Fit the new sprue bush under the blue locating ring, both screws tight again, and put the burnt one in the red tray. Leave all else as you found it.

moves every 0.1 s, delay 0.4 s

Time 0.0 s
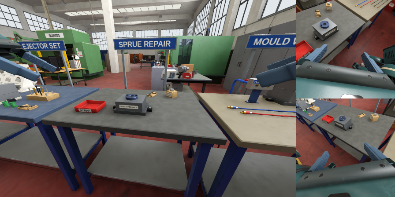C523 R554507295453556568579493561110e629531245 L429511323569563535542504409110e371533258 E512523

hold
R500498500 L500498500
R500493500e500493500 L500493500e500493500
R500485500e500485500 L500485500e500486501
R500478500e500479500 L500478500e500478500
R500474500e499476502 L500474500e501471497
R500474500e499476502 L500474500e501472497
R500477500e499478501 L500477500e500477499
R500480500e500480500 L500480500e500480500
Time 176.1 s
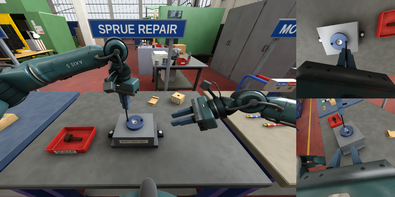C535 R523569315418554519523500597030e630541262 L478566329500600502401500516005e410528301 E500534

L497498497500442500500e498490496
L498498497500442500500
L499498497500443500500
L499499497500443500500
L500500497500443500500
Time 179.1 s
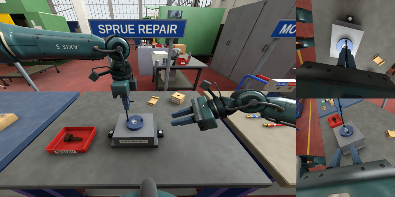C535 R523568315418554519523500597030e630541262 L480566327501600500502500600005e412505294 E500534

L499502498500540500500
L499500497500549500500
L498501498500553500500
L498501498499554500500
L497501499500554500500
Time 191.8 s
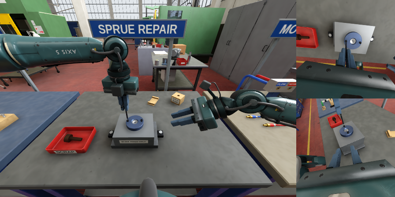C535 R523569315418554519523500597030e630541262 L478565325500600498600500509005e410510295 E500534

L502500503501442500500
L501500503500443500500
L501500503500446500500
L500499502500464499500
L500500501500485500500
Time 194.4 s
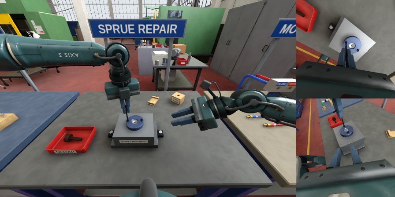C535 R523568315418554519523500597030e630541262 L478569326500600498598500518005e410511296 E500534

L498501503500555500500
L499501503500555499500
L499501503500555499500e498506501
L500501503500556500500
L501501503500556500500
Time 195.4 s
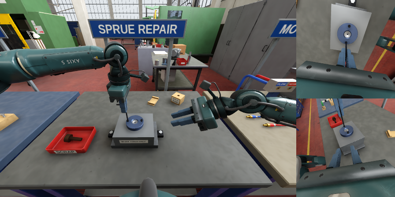C535 R523569315418554519523500597030e630541262 L476569328498600501475500403005e408521299 E500534

L504501501499556500500
L504501500500555500500
L503501499500555500500
L503501499500556500500
L503501499499552500500
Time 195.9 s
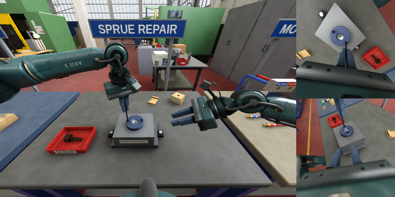C535 R523569315418554519523500597030e630541262 L477569329500600501405500468005e409524300 E500534

L502501499499533500500
L501501499500513500500
hold
L500501500
L500500500
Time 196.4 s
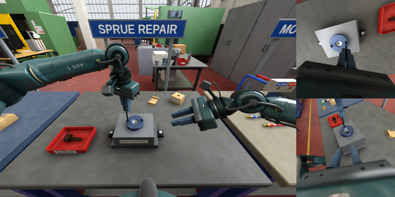C535 R523569315418554519523500597030e630541262 L479569329501600501419500558005e409528302 E500534

L500497500499497500500
L499493500500490500500
L498492500500472500500e499490497
L497495501500454500500e499489497
L497498501500445500500e499490497
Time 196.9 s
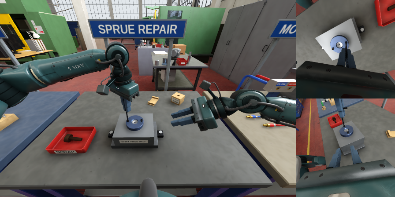C535 R523569315418554519523500597030e630541262 L479569328501600501421500562005e409528301 E500534

L497499500500443500500
L496498499500443499500
L496498499500443499500
L497498498500443500500e499489496
L498498498500442500500
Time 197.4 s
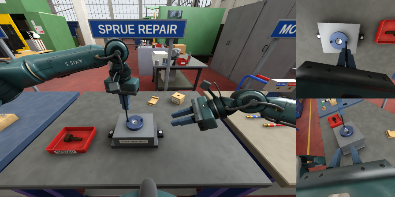C535 R523569315418554519523500597030e630541262 L478567329500600501400500499005e409523300 E500534

L499497497501442500500
L499498497500442500500
L500499497500443500500
L501500497500443500500e501489496
L501500497501443500500
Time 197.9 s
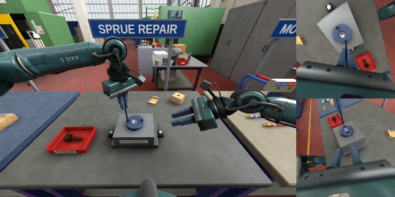C535 R523569315418554519523500597030e630541262 L476566328499600501441500420005e408520299 E500534

L501499497500442500500
L502500497500442499500
L503500498500442499500e502488496
L503500498500443500500
L504499499500443500500
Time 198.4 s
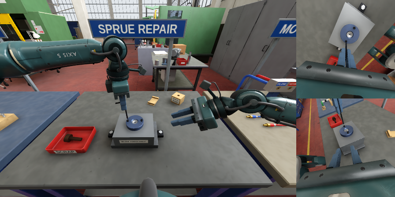C535 R523568315418554519523500597030e630541262 L476565326498600500539500408005e408515297 E500534

L504500500500442500500
L503500501500442500500e505487495
L503500501500443500500
L503499502500443500500
L503500503500442500500
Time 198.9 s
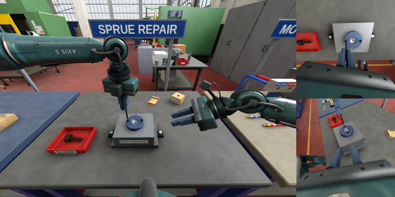C535 R523569315418554519523500597030e630541262 L478565325500600498600500497005e410509295 E500534

L502500503500442500500
L501500503501442500500e507484493
L501500503501446500500
L500500502500465500500
L500500501500485500500
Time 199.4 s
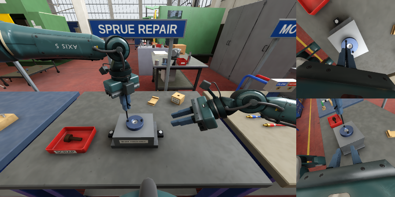C535 R523569315418554519523500597030e630541262 L479565326501600498562501578005e412503293 E500534

L500500500500496500500
hold
hold
hold
L500505500500502500500
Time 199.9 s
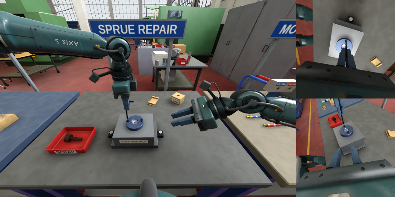C535 R523569315418554519523500597030e630541262 L480565328501600500493500600005e415498290 E500534

L500509500500504499500
L499510500
L499508500500503500500
L500505499500513500500
L500503498500527500500
L499503498499541500500
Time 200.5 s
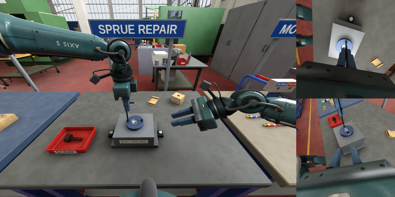C535 R523569315418554519523500597030e630541262 L480568327502600500496500600005e414499291 E500534

L499501497500550500500
L498501497500554500500
L498501498500555500500e496511504
L497501499499555500500
L497501499500555500500
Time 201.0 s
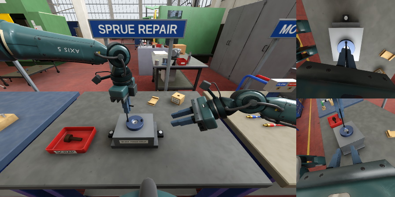C535 R523569315418554519523500597030e630541262 L479569327502600499539500592005e412504293 E500534

L497501500500556500500
L497501500500556500500
L497501501500555500500e497509503
L497501501500555500500
L498501502500555500500
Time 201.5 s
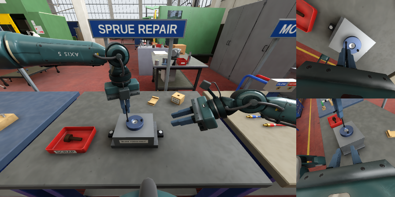C535 R523568315418554519523500597030e630541262 L478569325500600498598500517005e410510295 E500534

L498501503500555500500
L499501503500555500500
L499501503500555500500e498508502
L500501503500556500500
L500501503499556500500
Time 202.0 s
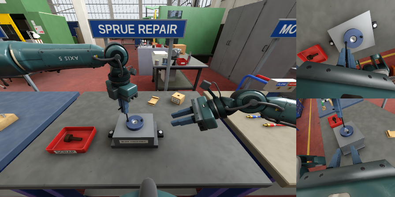C535 R523569315418554519523500597030e630541262 L477569326498600499568500427005e409515297 E500534

L501501503499555500500
L501501503499555500500e500508503
L502501502500555500500
L503501502500555500500
L503501501499555500500
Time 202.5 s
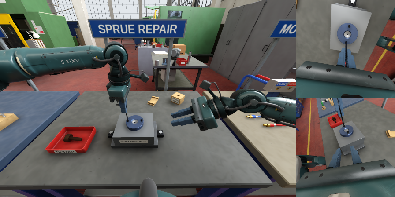C535 R523568315418554519523500597030e630541262 L476569327498600501475500403005e408520299 E500534

L503501501499556500500e501506502
L503501500499556500500
L503501500500555500500
L503501499500555500500
L503501499499552500500
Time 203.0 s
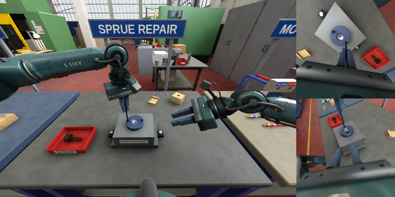C535 R523569315418554519523500597030e630541262 L477569329499600502409500458005e408523300 E500534

L502501499499533501500
L501501499500513500500
L500501499500502500500
hold
L500500500
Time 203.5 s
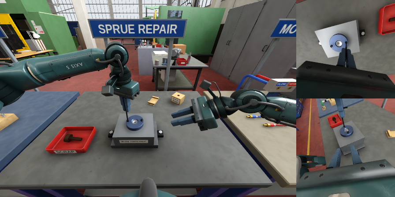C535 R523568315418554519523500597030e630541262 L479569329501600501418501558005e409527301 E500534

L500497500500497500500
L499493500500490500500
L498492500500472500500e499489497
L498495501500454500500e499489497
L497498501500444500500e497490496
L496499501500442499500
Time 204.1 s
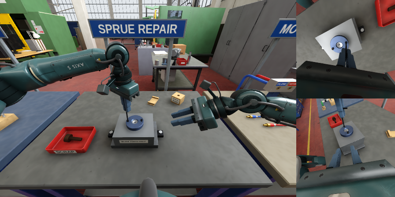C535 R523568315418554519523500597030e630541262 L479569328501600501420500559005e409526301 E500534

L496498500500443499500
L497498498500443500500
L498498498500442500500e500489496
L498498498500442500500
L498498497500443500500
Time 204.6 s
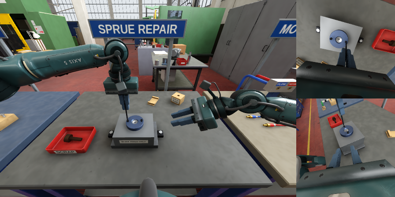C535 R523569315418554519523500597030e630541262 L478567329500600502401500488005e409522300 E500534

L498498497500443500500
L500499496500443500500e500489496
L501499496500442500500e499488495
L501500497500442500500e501489496
L501500497500443500500
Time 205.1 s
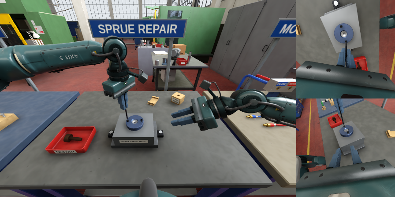C535 R523568315418554519523500597030e630541262 L476566328498600500469500405005e408517298 E500534

L502500498501443500500
L503500498501443500500
L504500498500442500500e503487495
L504500499500442499500e504486495
L503499500500443500500e504487495
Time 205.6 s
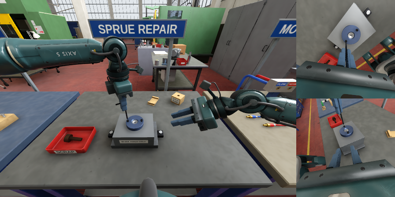C535 R523569315418554519523500597030e630541262 L477565326499600499566500425005e409512296 E500534

L503500500500443500500
L503500501500442500500
L503500502500442500500
L503499503500443500500e507485493
L502500503500443500500
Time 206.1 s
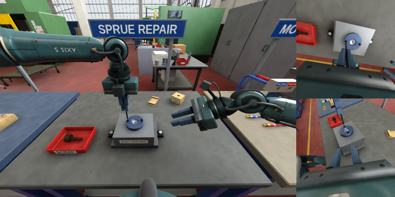C535 R523569315418554519523500597030e630541262 L478566325500600498598500518005e411506293 E500534

L501500503500443500500
L501500503500446500500
L500500502500464500500
L500500501500484500500
hold
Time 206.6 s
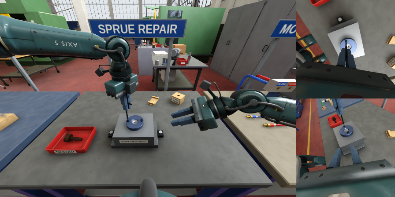C535 R523568315418554519523500597030e630541262 L479565327501600499535501594005e414498290 E500534

hold
L500504500501503500500
L500509500501505500500
L500511500
L500509500500504500500
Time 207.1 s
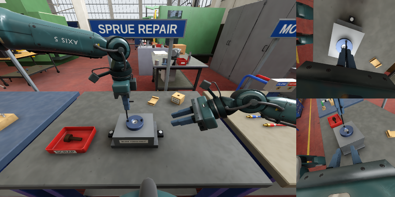C535 R523568315418554519523500597030e630541262 L479565327502600499491501600005e416496289 E500534

L500505499500514501500
L500503499500527500500
L499502498499539500500
L499501498500546500500
L499501498500550500500e495509504
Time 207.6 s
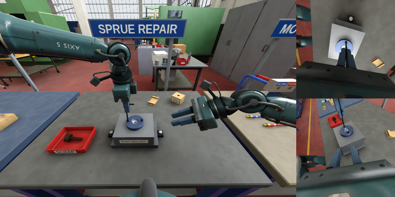C535 R523568315418554519523499597030e630541262 L480569327502600500499500600005e415498291 E500534

L498501498500551500500
L498501499500551500500
L497501499500551500500
L497501500500551500500
L497501500500551500500
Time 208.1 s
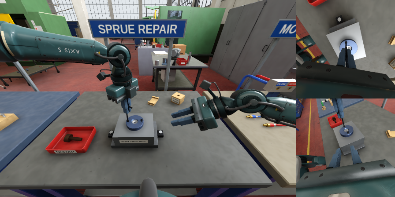C535 R523568315418554519523500597030e630541262 L479569326501600499568500573005e412504293 E500534

L497501501501551500500
L498501502501551500500e497507502
L498501502500551500500
L498501503500551500500
L498501503500551500500
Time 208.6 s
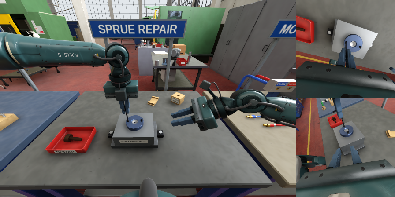C535 R523569315418554519523500597030e630541262 L478569325500600498600500499005e410509295 E500534

L499501503500551500500
L500501503500551500500
L500501503500551499500e498507502
L500501503500547499500
L501501503500541500500
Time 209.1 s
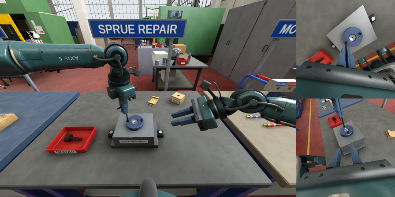C535 R523569315418554519523500597030e630541262 L476569326498600499552500415005e409515297 E500534

L501500502500533500500
L501500501500526500500
L501500501500523499500
L501500501500522499500
L501501501500518499500
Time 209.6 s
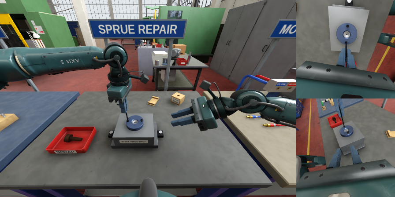C535 R523569315418554519523499597030e630541262 L476570328498600501479500402005e408518298 E500534

L500501501499512500500
L500500500500499500500
hold
hold
hold
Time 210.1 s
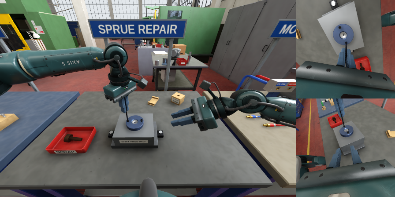C535 R523569315418554519523500597030e630541262 L477570328499600502443501418005e408520299 E500534

hold
L500500501500507500500
L501501501500514500500
L501501501500517500500
L501501501500517500500
L500501501499512500500
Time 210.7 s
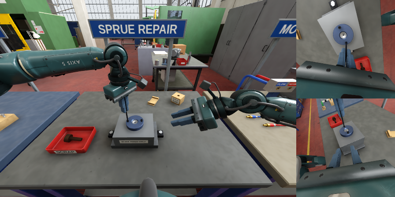C535 R523569315418554519523500597030e630541262 L477570328499600501444501417005e408520299 E500534

hold
hold
L499500500500492500500
L499499500500483500500
L499496500500486500500
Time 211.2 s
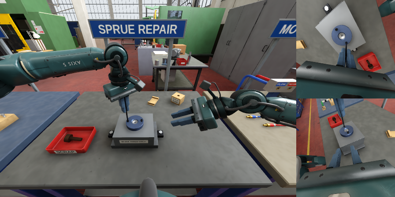C535 R523569315418554519523500597030e630541262 L477570328500600502426501432005e408521299 E500534

L500493500500490500500
L500493499500476500500
L500495497500456500500e501488496
L502496496500446500500e502486496
L505495496500444499500e504487497
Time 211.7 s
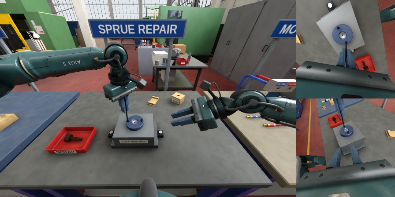C535 R523569315418554519523500597030e630541262 L477569328499600501438500421005e408520299 E500534

L507496497500444500500e507489499
L509496498500444500500e509487499
L512496498500444500500e511486499
L514496497500444500500
L515498498500444500500
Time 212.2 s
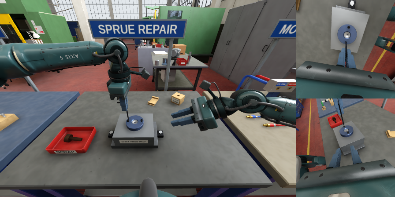C535 R523569315418554519523500597030e630541262 L478566327499600500505500400005e409515297 E500534

L516499499501443500500
L516500499501443499500
L516500500500444499500e515485497
L515500501500444499500
L514500501500444500500
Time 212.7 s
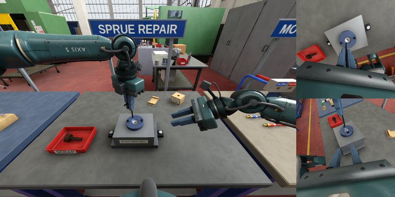C535 R523569315418554519523500597030e630541262 L484564326499600498592500460005e417507297 E500534

L512500501500444500500
L510500503500444500500
L507500503500444500500
L505500503500447499500
L502500502500465499500
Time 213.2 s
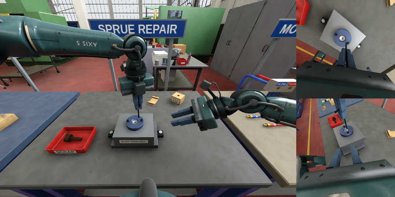C535 R523569315418554519523500597030e630541262 L492564326501600499582500557005e425500296 E500534

L501500501500485500500e504493496
hold
hold
L500500499500500500500
hold
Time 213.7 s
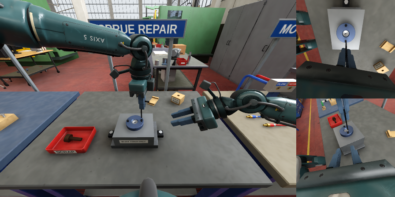C535 R523569315418554519523500597030e630541262 L495564327502600500517500599005e428496294 E500534

hold
L499505499500513500500
L499510499500523500500
L499511499500519500500
L500508499500509500500
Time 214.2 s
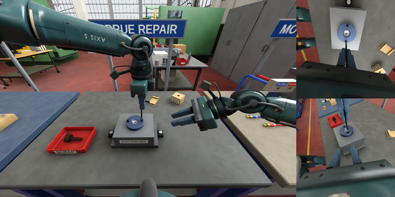C535 R523569315418554519523500597030e630541262 L495565327501600500514500599005e429495293 E500534

L500505499500514500500
L499504499500527500500
L498504499499541500500
L498502499499550500500
L497501499500554500500
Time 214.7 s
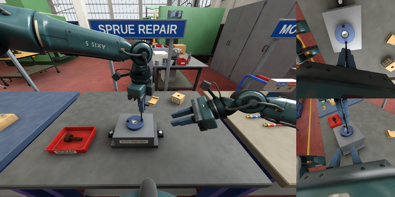C535 R523569315418554519523499597030e630541262 L495568327501600500543500590005e428498295 E500534

L497501499500556500500
L497501500500556500500
L497501501500556500500
L497501501501555500500e495510504
L497501502501555500500
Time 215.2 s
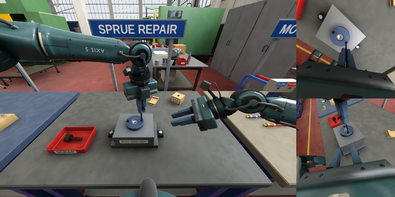C535 R523569315418554519523500597030e630541262 L494569326500600498593500536005e425504298 E500534

L497501502500556500500
L498501503500556500500
L498501503500555500500
L499501503500555500500e498509503
L500501504500556500500
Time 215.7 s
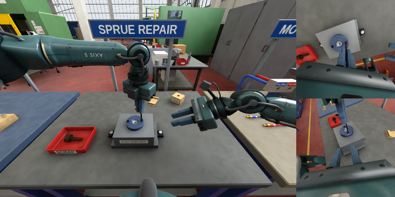C535 R523569315418554519523499597030e630541262 L492569326499600499574500432005e422512301 E500534

L500501504500556500500
L501501503500555500500
L501501503500555500500
L502501503500556500500
L502501502500556500500e501507502
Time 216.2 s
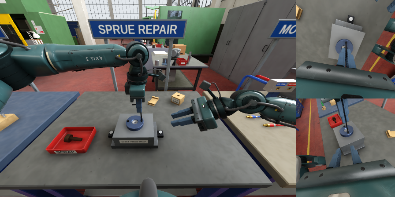C535 R523569315418554519523500597030e630541262 L492569328499600500492500400005e421516303 E500534

L503501502500556500500
L503501501500556500500
L503501501500555500500
L503501500500555500500
L503501499500556501500
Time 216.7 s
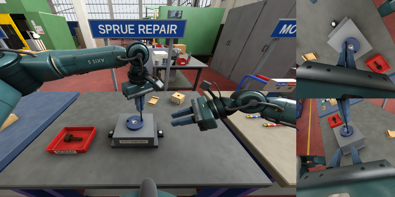C535 R523569315418554519523500597030e630541262 L493568329500600501412501452005e422521304 E500534

L503501499500553501500e503504502
L502501499500533500500
L500501500500513500500
hold
hold
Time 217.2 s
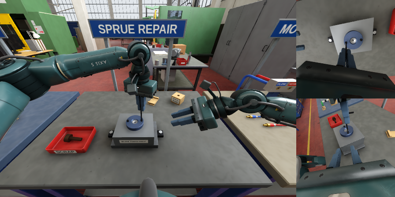C535 R523568315418554519523500597030e630541262 L494569329501600501417500556005e423525306 E500534

L500497500500496500500
L499493501500490500500
L498492501500472500500
L498496501500454500500
L497498501500444500500
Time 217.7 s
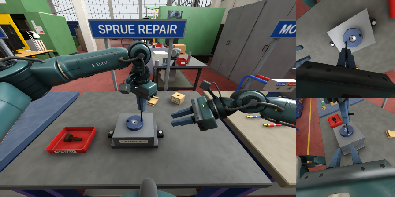C535 R523569315418554519523500597030e630541262 L494569329501600500424500565005e423526306 E500534

L496498501500443500500e497489496
L496498500500443499500e497489496
L497498498500443500500e497490496
L498498498500442500500
L498498498500443500500
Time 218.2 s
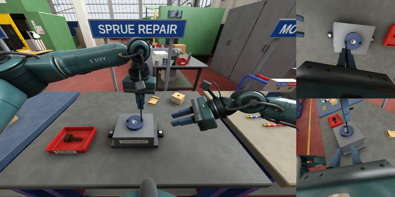C535 R523569315418554519523500597030e630541262 L493566329500600501400500502005e423523305 E500534

L498498497500443500500e498488495
L498498497500443500500
L500498496500442500500
L500499496500442500500
L501500497500443500500
